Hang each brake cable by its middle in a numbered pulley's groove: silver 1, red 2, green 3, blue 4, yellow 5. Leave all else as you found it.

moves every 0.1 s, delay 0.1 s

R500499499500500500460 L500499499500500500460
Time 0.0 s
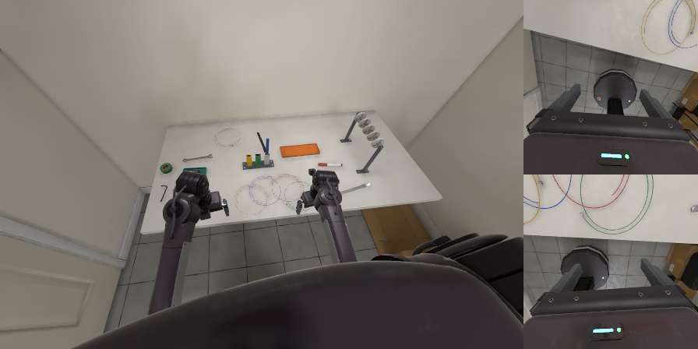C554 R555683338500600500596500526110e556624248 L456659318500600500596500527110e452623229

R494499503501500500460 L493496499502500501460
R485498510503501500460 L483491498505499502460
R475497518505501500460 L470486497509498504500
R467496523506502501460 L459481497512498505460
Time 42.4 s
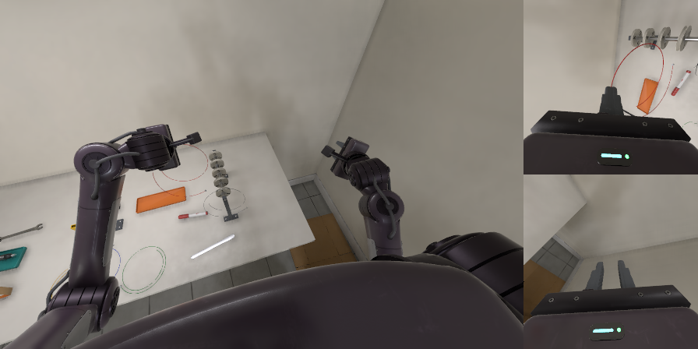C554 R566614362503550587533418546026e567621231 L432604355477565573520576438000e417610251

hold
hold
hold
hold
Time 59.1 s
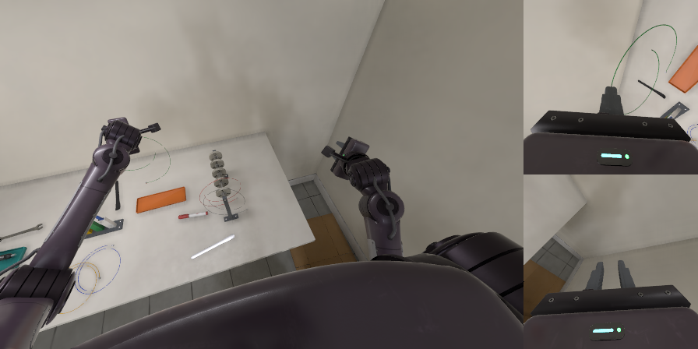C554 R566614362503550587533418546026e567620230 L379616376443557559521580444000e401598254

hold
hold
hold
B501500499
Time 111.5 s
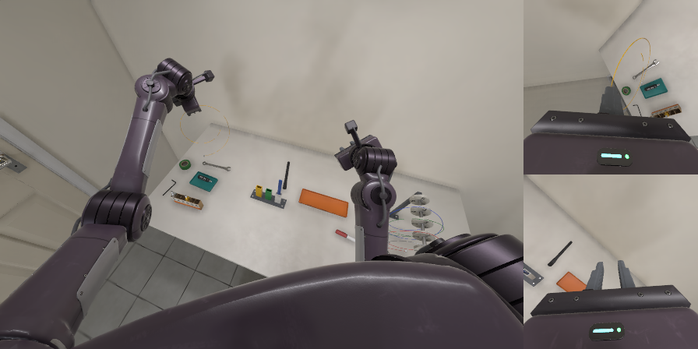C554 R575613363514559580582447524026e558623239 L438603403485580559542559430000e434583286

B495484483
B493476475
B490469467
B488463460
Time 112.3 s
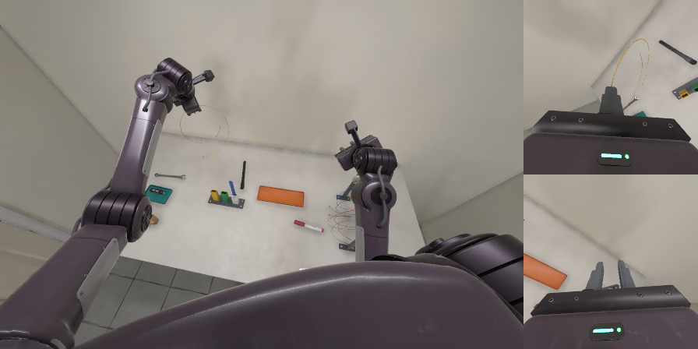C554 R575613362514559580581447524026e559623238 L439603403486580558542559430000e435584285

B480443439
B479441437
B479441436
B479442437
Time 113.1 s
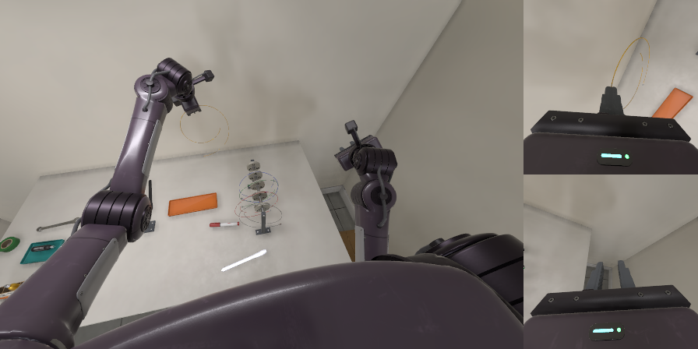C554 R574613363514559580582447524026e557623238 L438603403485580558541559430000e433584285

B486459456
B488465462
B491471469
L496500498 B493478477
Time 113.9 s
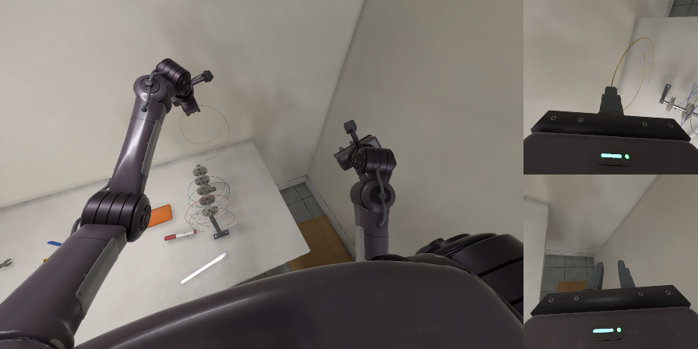C554 R574613363514559580582447524026e558623238 L437603403485580558542559431000e433583286

hold
hold
hold
L501499498
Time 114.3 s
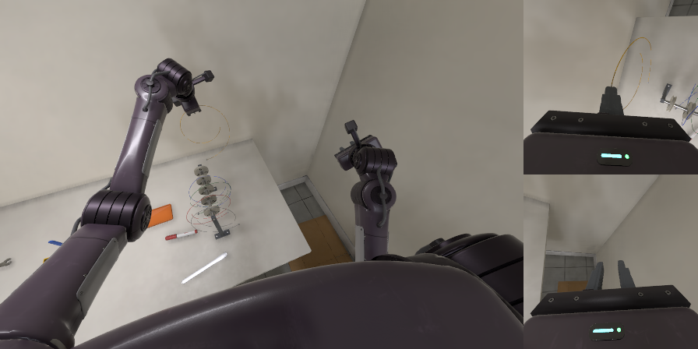C554 R575613363514559580582447524026e558623239 L438603403485580559542559431000e434583286

hold
L502500497
L509500497499500501500
L516500495499501503500
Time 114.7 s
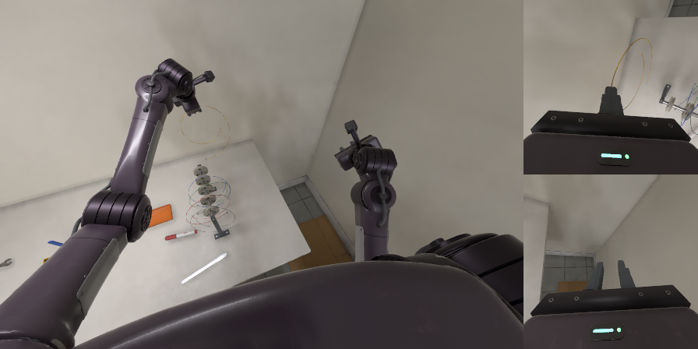C554 R575613363514559580582447524026e558623239 L439603403485580558542559430000e434584286

L519500494499501503500
L521500490499500503500
L522500487499501503500
L522501483499501503500
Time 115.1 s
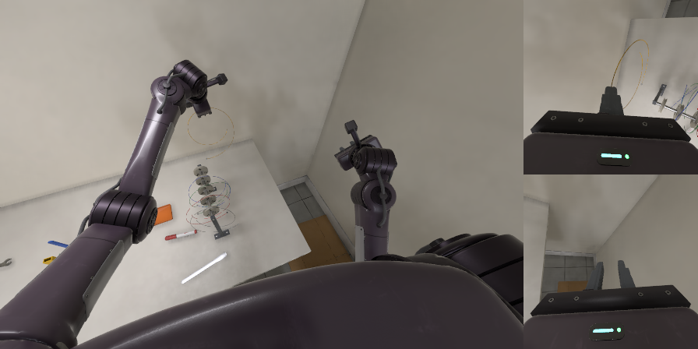C554 R575613363514559580582447524026e558623239 L448604400482580557538559429000e436584286

L520500479499501504500
L518499475498501503500
L515499473498501503500
L511499474499501502500
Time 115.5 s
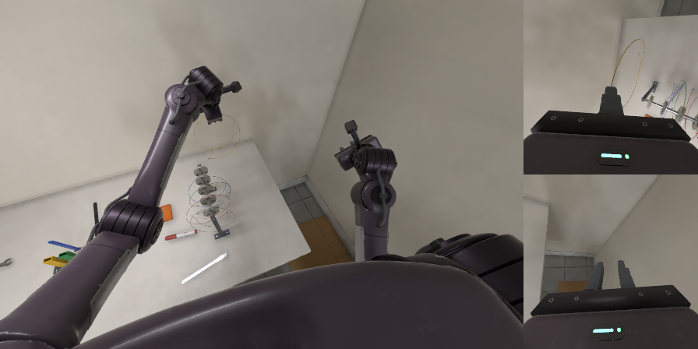C554 R575613363514559580582447524026e558623239 L458604390479580556533560427000e438591282

L508499476499501502500
L506499479
L504499483
L502499487499500501500
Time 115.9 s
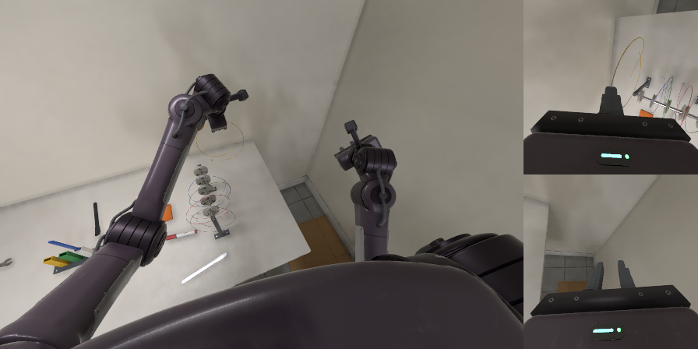C554 R574613363514559580582447524026e558623239 L461604382478580555531560426000e439597278

L501500491
L501499495500501500500
hold
L499499498500500500500
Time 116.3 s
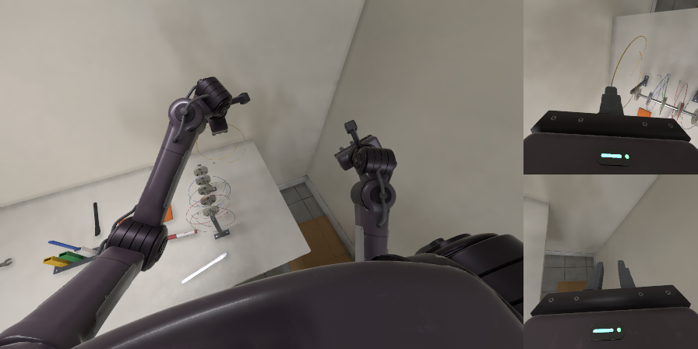C554 R574613363514559580582447524026e558623239 L462604379477580555530559425000e439598277

hold
hold
hold
hold
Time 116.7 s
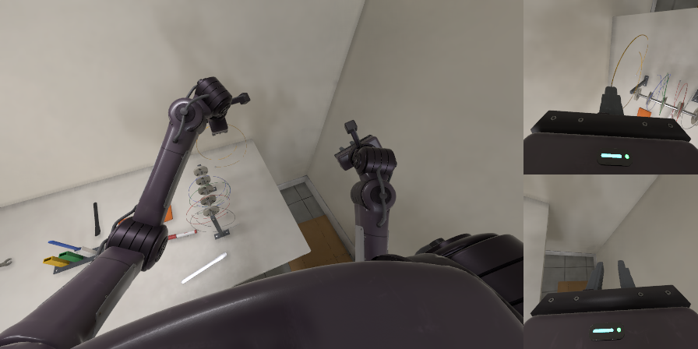C554 R575613363514559580582447524026e558623239 L462604379477581555530559425000e439598277

hold
hold
hold
hold
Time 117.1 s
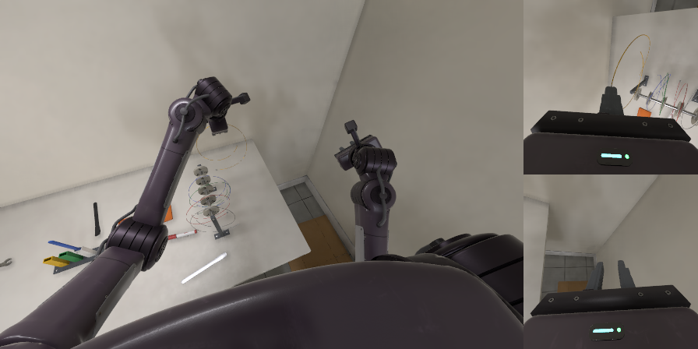C554 R575613363514559580582447524026e558623239 L462604379477581555530559425000e439598277

hold
hold
hold
hold
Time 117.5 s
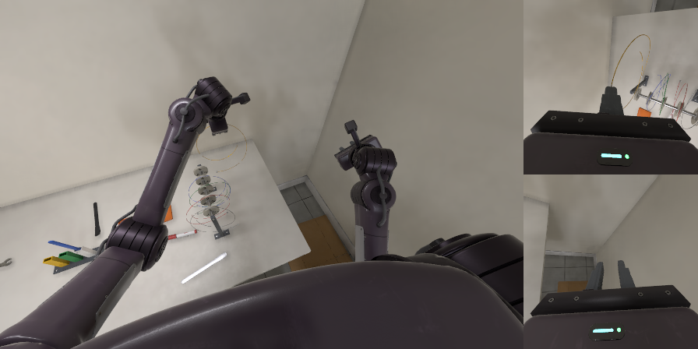C554 R575613363514559580582447524026e558623239 L462604379477581555530559425000e439598277

hold
hold
hold
hold
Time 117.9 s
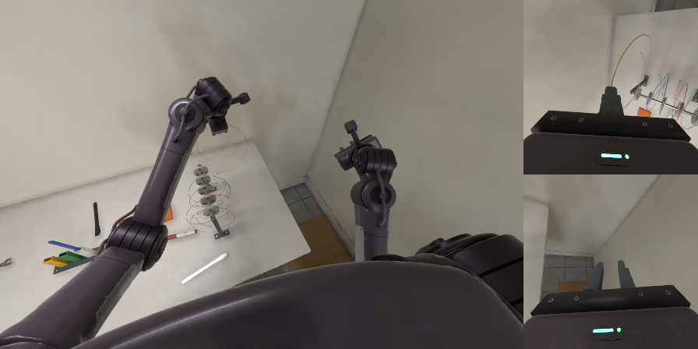C554 R574613363514559580582447524026e558623239 L462604379477581555530559425000e439598277

hold
hold
hold
hold
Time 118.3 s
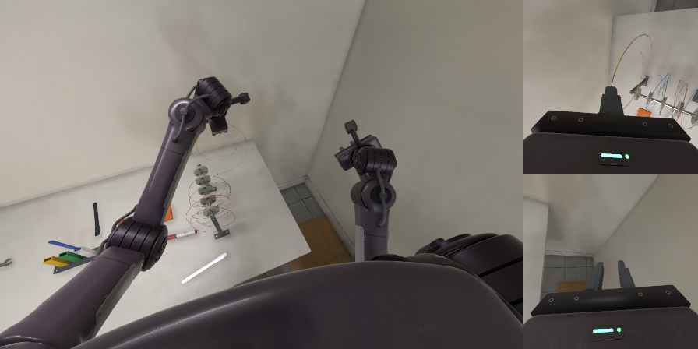C554 R574613363514559580582447524026e558623239 L462604379477581555530559425000e439598277

hold
hold
hold
hold
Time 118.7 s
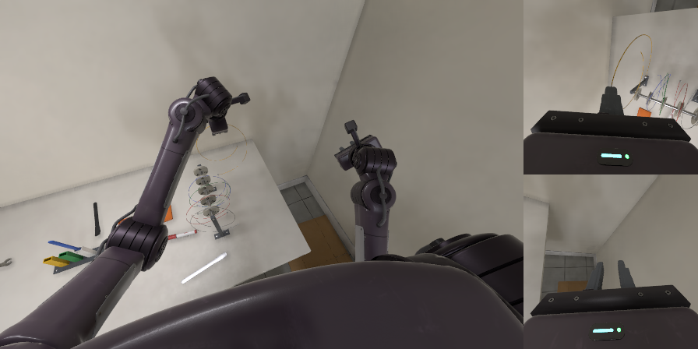C554 R575613363514559580582447524026e558623239 L462604379477581555530559425000e439598277

hold
hold
hold
hold
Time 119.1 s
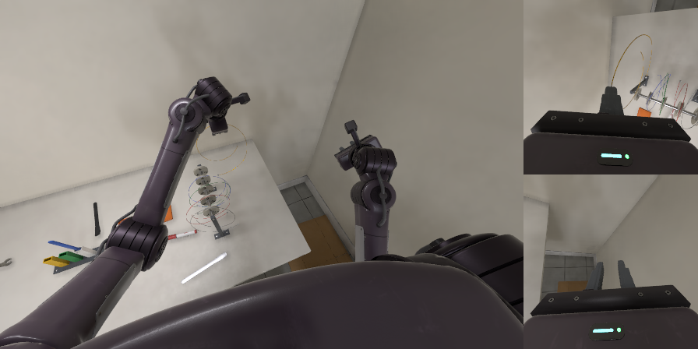C554 R575613363514559580582447524026e558623239 L462604379477581555530559425000e439598277

hold
hold
hold
L491500494
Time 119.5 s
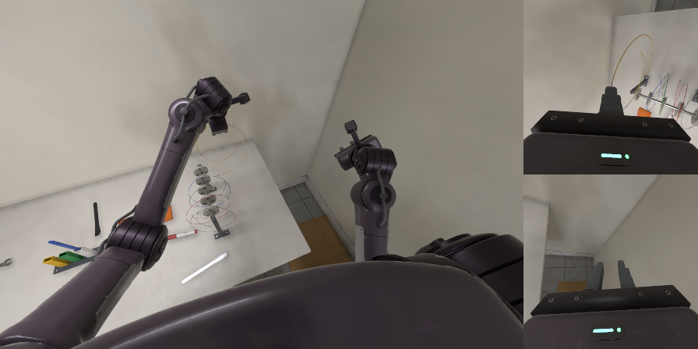C554 R575613363514559580582447524026e558623239 L462604379477581555530559425000e439598277

L482502490
L473504486
L466504483499500499500
L462505481
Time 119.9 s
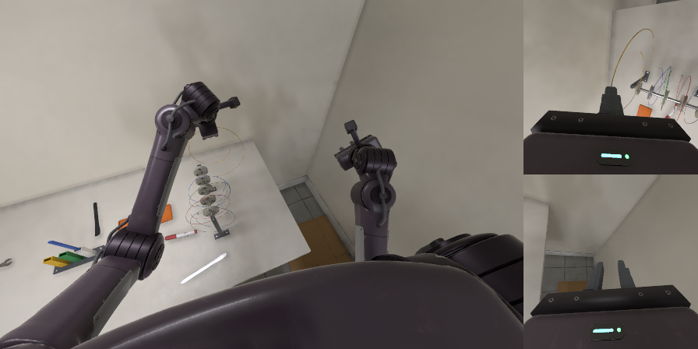C554 R574613363514559580582447524026e558623239 L451605374478581554531559425000e436603271

L461506480
L462508481499500499500
L464511482497499499500
L467515484496499499500
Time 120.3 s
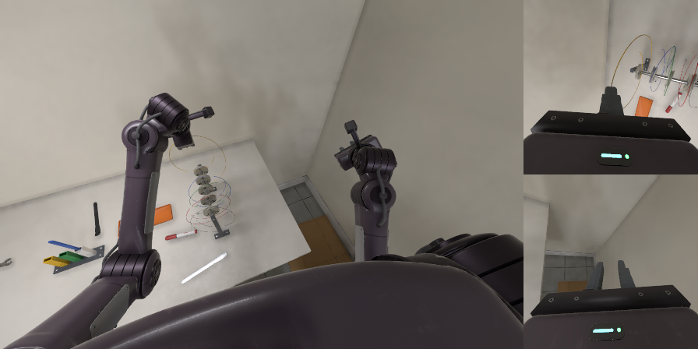C554 R575613363514558580582447524026e558623239 L435609366479582552531557424000e435610263

L469518486495500498500
L473521488495500498500
L478524490494500498500
L483527492493500497500
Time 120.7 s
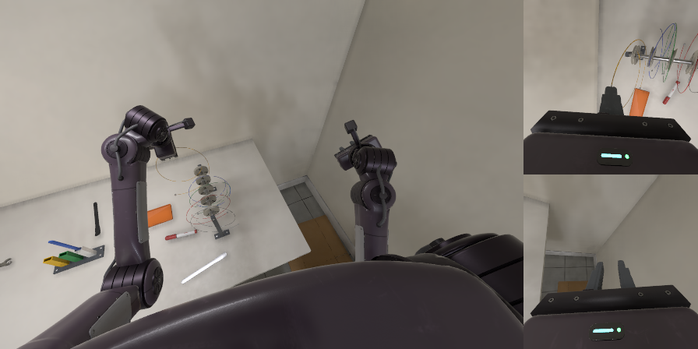C554 R575613363514559580582447524026e558623239 L424617362481586547533551420000e436612260

L488529495492500497500
L494530498492500497500
L499530500492500497500
L504527502493500497500
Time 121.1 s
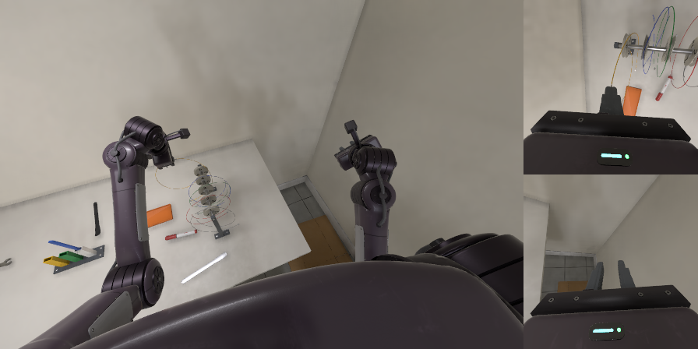C554 R575613363514559580582447524026e558623239 L420631361486592536535539415000e436612259

L509524505494500498500
L513520507494500498500
L515516508495500498500
L518513509496501499500
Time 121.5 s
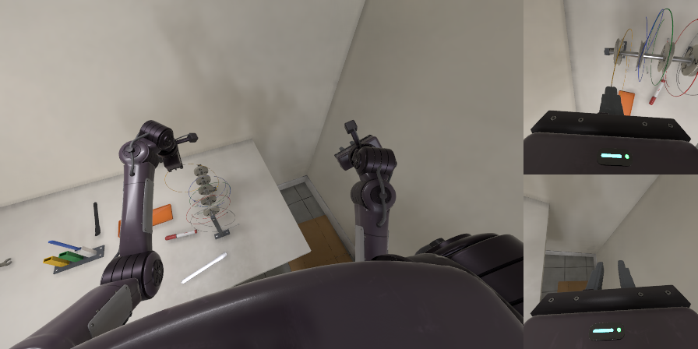C554 R575613363514558580581447524026e558623239 L424641364489596526536529411000e436610263

L518511510497501499500
L515509509497501499500
L513508507498501499500
L511507505499500499500
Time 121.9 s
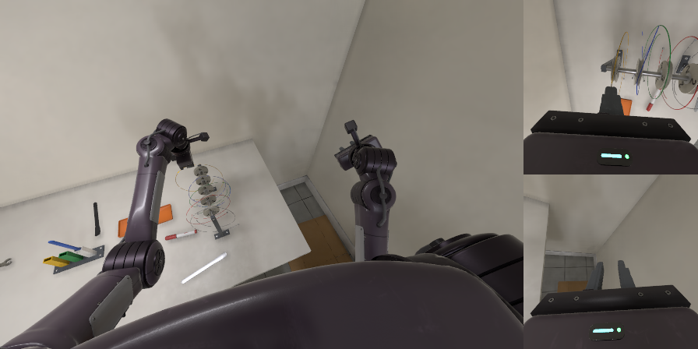C554 R575613363514559580582447524026e558623239 L432647369491597521535523409000e437605269

L508506503499500499500
L505505501499500499500
L503503500
hold
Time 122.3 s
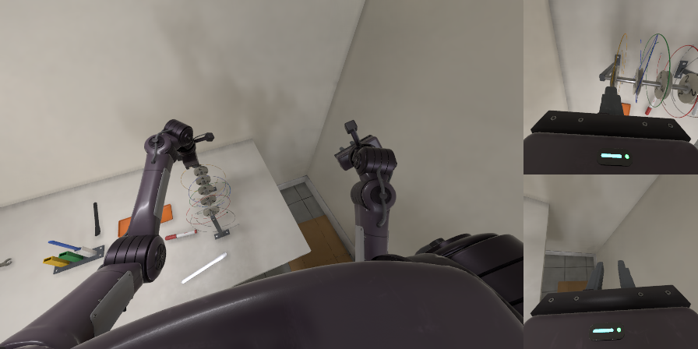C554 R575613363514559580582447524026e558623239 L435650370492598520535521409000e437604271

hold
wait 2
L499501499
L499503499500499500500
L500504499
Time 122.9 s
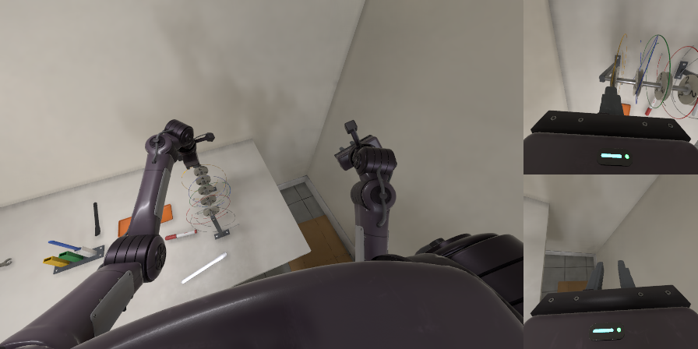C554 R575613363514559580582447524026e558623239 L434650370492598520535521409000e437604271

L500504499500499500500
L500504499
hold
L500500498
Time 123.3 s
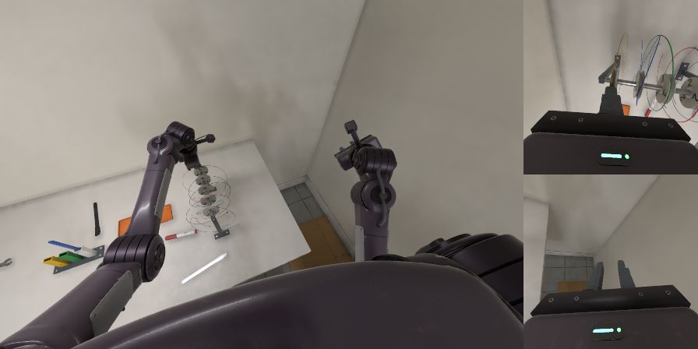C554 R575613363514559580582447524026e558623239 L435652371492598519537521409000e437603271

hold
hold
L500500498500499499510
L500499498500499499507
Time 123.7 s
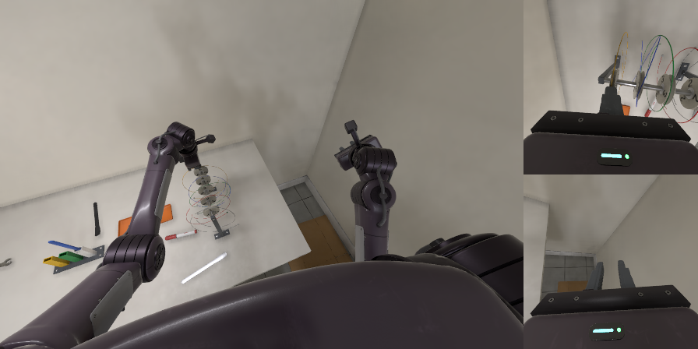C554 R575613363514559580582447524026e558623239 L435652371492598519537521410000e437604271

L500496498
L500492498501500500500
L500485498503500501500
L501480498505500502522
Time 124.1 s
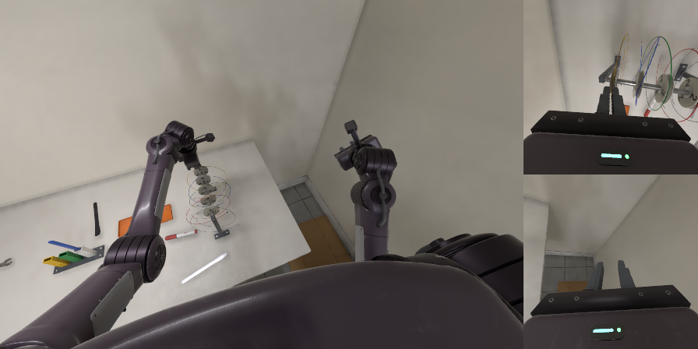C554 R575613363514559580582447524026e558623239 L435649370492597521538523410004e438604270

L500478497507500503500
L500480497509500504500
L500483497508500504500
L500488498506500502500
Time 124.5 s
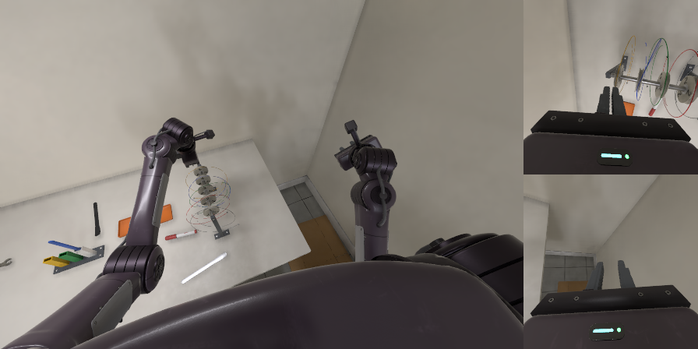C554 R575613363514559580582447524026e558623239 L435641370487594531536534413007e436607267

L500494498503500501500
hold
hold
hold
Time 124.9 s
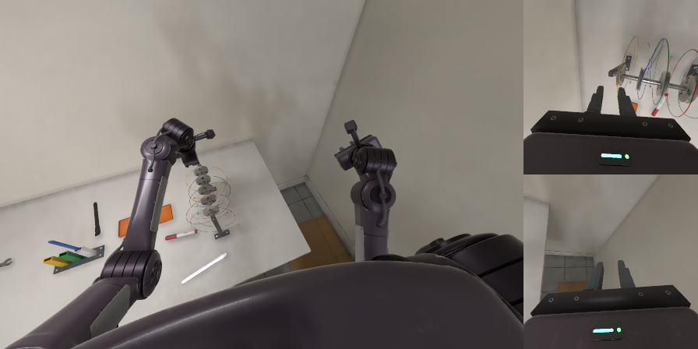C554 R575613363514559580582447524026e558623239 L435639370486593535536538415026e435609264

hold
hold
hold
hold
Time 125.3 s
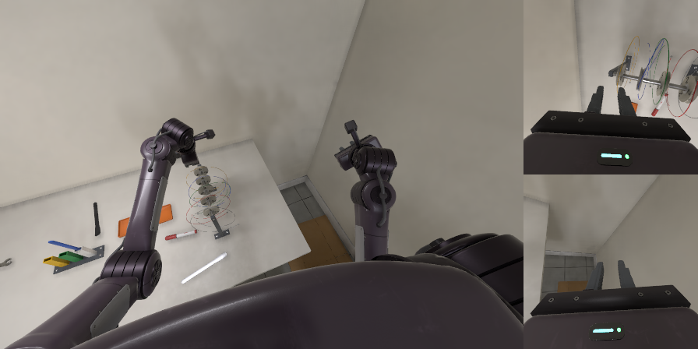C554 R575613363514558580582447524026e558623239 L435639370486593535536538415026e435609264

hold
hold
L501491496504500501534
L502482492507500503500
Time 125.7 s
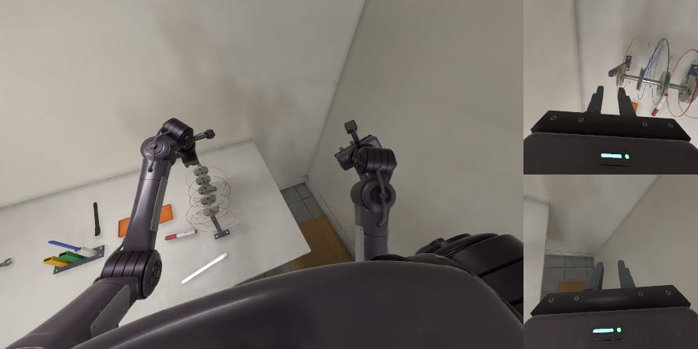C554 R575613363514559580582447524026e558623239 L435638369485592537535540415026e435609263

L504475487510500504500
L505471485511500504500
L504471486511500504500
L503475488510500504500
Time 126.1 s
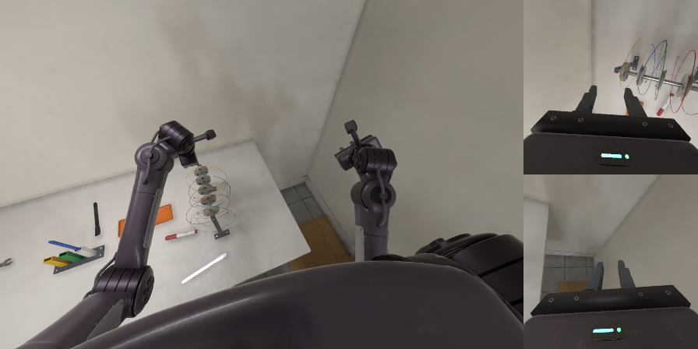C554 R575613363514558580582447524026e558623239 L437626364479584551533555423060e430613256

L503482491507500503500
L502489495504500502500
L501494497502500501500
hold
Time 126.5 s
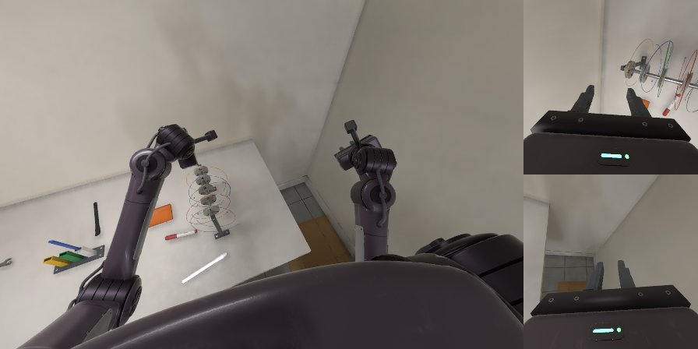C554 R575613363514559580582447524026e558623239 L438620362476579557531562427060e426613253

hold
hold
hold
hold
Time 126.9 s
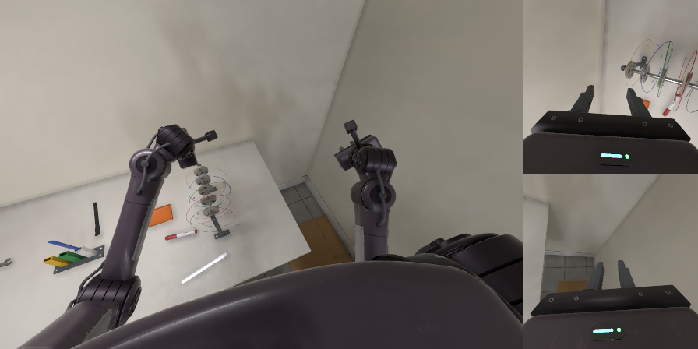C554 R575613363514559580582447524026e558623239 L438620362477579557531562427060e426613253

hold
hold
hold
hold
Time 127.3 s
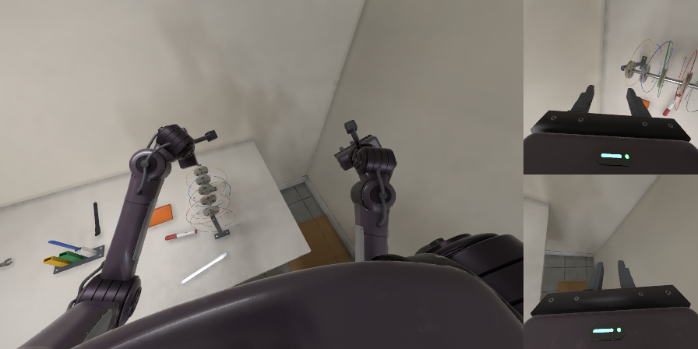C554 R575613363514559580582447524026e558623239 L438620362477579557531562427060e426613253

done
